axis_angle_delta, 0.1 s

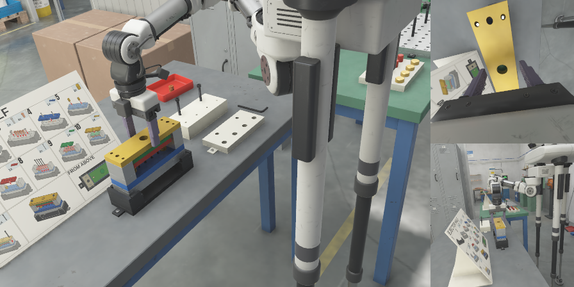R 554 156 152, 0 0 -100, -100 0 0, 72. Base. Camera -157 702 698, 55 -62 -56, -79 -61 -10

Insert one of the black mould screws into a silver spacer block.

position: 0.7 -1.5 2.7; rotation: 0.00 0.00 1.00 5.0
base: 0.0 0.0 0.0
